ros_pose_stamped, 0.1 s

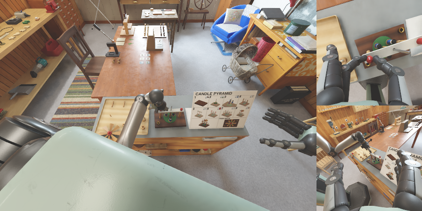R 426 -283 445, 25 93 -27, 94 -30 -14, 126, tips 0 -75 145, 23 74 147, 0 74 147, -23 74 147. L 526 172 154, 31 0 -95, 5 -100 1, 12, tips 0 17 145, 23 -84 143, 0 -12 146, -23 -79 144. Base. Head 22 56. Camera 119 24 835, 52 21 -83, 38 -93 0
right_pose: {position: {x: 0.4261, y: -0.2831, z: 0.4451}, orientation: {x: -0.667, y: -0.437, z: -0.451, w: 0.402}}
right_gripper: {position: 0.1261}
right_thumb: {thumb_x: 0.0000, thumb_y: -0.0753, thumb_z: 0.1451}
right_index: {index_x: 0.0230, index_y: 0.0736, index_z: 0.1467}
right_middle: {middle_x: 0.0000, middle_y: 0.0736, middle_z: 0.1467}
right_ring: {ring_x: -0.0230, ring_y: 0.0736, ring_z: 0.1467}
left_pose: {position: {x: 0.5257, y: 0.1722, z: 0.1545}, orientation: {x: 0.987, y: 0.026, z: 0.159, w: 0.002}}
left_gripper: {position: 0.0115}
left_thumb: {thumb_x: 0.0000, thumb_y: 0.0174, thumb_z: 0.1449}
left_index: {index_x: 0.0230, index_y: -0.0843, index_z: 0.1429}
left_middle: {middle_x: 0.0000, middle_y: -0.0119, middle_z: 0.1462}
left_ring: {ring_x: -0.0230, ring_y: -0.0789, ring_z: 0.1443}
base: {forward: 0.0000, left: 0.0000, turn_left: 0.000}
head: {pan: 0.384, tilt: 0.975}

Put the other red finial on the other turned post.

right_pose: {position: {x: 0.4261, y: -0.2828, z: 0.4451}, orientation: {x: -0.667, y: -0.437, z: -0.451, w: 0.402}}
left_pose: {position: {x: 0.5254, y: 0.1718, z: 0.1507}, orientation: {x: 0.987, y: 0.026, z: 0.159, w: 0.002}}
left_gripper: {position: 0.0000}
left_thumb: {thumb_x: 0.0000, thumb_y: 0.0069, thumb_z: 0.1413}
left_index: {index_x: 0.0230, index_y: -0.0882, index_z: 0.1406}
left_middle: {middle_x: 0.0000, middle_y: 0.0030, middle_z: 0.1400}
left_ring: {ring_x: -0.0230, ring_y: -0.0786, ring_z: 0.1445}
head: {pan: 0.383, tilt: 0.972}
